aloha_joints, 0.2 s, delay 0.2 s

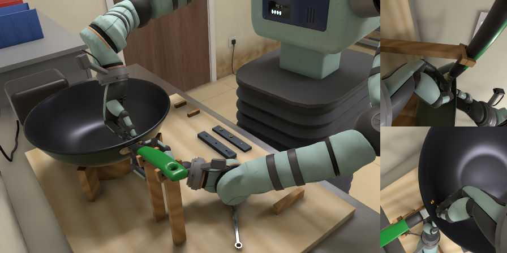R joints 72 36 -56 76 107 -83 153, 577 -19 1017, 1 88 -47, 26 -45 -85, 0, tips 11 38 104, 18 42 105, 3 41 104. L joints 49 28 -67 68 -112 -41 -28, 577 -2 1004, 14 -73 67, -86 24 44, 0, tips 16 -28 91, 16 -45 91, 6 -36 55. Torso joints 301. Base. Camera 832 484 1397, -52 -65 -56, -75 66 -7
[0.857, 0.496, -1.174, 1.188, -1.960, -0.722, -0.491, 0.00, 0.016, -0.028, 0.091, 0.016, -0.045, 0.091, 0.006, -0.036, 0.055, 1.253, 0.631, -0.976, 1.325, 1.871, -1.447, 2.663, 0.00, 0.011, 0.038, 0.104, 0.018, 0.042, 0.105, 0.003, 0.041, 0.104, 0.301, 0.000, 0.000, 0.000]

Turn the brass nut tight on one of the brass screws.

[0.886, 0.571, -1.212, 1.304, -1.908, -0.572, -0.374, 0.07, 0.016, -0.024, 0.091, 0.015, -0.050, 0.091, 0.005, -0.036, 0.056, 1.254, 0.626, -0.978, 1.321, 1.868, -1.445, 2.664, 0.00, 0.014, 0.051, 0.098, 0.016, 0.032, 0.101, 0.004, 0.038, 0.103, 0.301, 0.000, 0.000, 0.000]
